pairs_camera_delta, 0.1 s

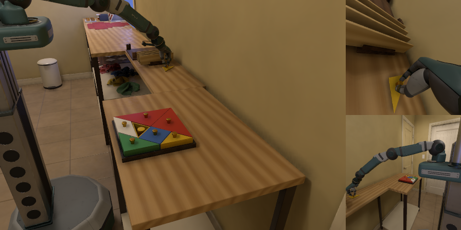R -39 -318 1621, 11 92 37, 58 -36 73, 4, tips 15 33 124, 16 60 125, 7 44 64. Base. Camera 532, -1 -88 -48

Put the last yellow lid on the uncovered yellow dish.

position x=+0 y=+1 z=+0 rotation rx=+6.6 ry=+9.0 rz=+12.7 grip=-4 thumb thumb_x=+1 thumb_y=+5 thumb_z=-2 index index_x=+1 index_y=-4 index_z=-1 middle middle_x=+0 middle_y=+1 middle_z=+0 | base forward=+0 left=+0 turn_left=+0.0
